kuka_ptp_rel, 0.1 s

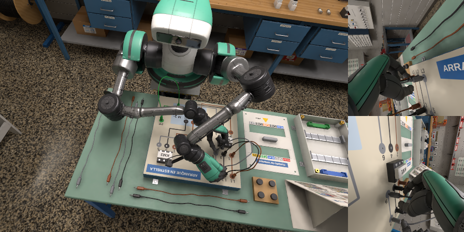R joints 88 10 -77 107 -123 53 148, 432 225 96, 64 29 -71, -42 91 -1, 9, tips 15 30 124, 15 64 125, 6 43 74, -10 41 66, -22 39 59. L joints 136 17 -133 92 -95 102 -105, 533 223 96, -38 61 -70, -85 -52 1, 10, tips 15 -29 125, 15 -65 125, 6 -44 73, -10 -40 64, -21 -40 58. Torso joints 182. Base. Camera 817 21 875, -55 0 -83, -12 99 7

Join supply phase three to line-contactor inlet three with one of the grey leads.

R: PTP_REL {A1 -0.04, A2 -0.10, A3 -0.03, A4 0.07, A5 -0.17, A6 0.06, A7 0.18}
R: GRIP(4.1)
R: SET_thumb({thumb_x -0.9, thumb_y 3.6, thumb_z -0.3})
R: SET_index({index_x 0.5, index_y -4.9, index_z -0.2})
L: GRIP(4.4)
L: SET_thumb({thumb_x -1.0, thumb_y -3.4, thumb_z -0.1})
L: SET_index({index_x 0.0, index_y 4.1, index_z 0.0})
